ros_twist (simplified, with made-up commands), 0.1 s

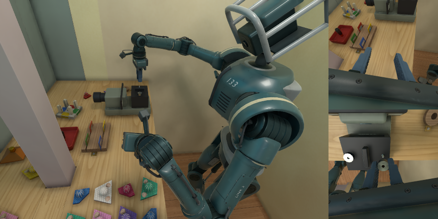R 520 -249 1101, 1 -1 -100, 46 -89 2, 22. L 430 202 1114, 45 -71 -54, -89 -35 -28, 50. Base. Camera 310 608 1547, 5 -80 -60, -99 -12 7

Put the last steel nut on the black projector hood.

right_twist: {linear: {x: 0.000, y: 0.000, z: -0.011}, angular: {x: 0.00, y: 0.00, z: 0.05}}
right_gripper: {position: 0.013}
left_twist: {linear: {x: 0.000, y: 0.000, z: 0.000}, angular: {x: 0.00, y: 0.00, z: 0.00}}
left_gripper: {position: 0.050}
cmd_vel: {linear: {x: 0.000, y: 0.000}, angular: {z: 0.00}}
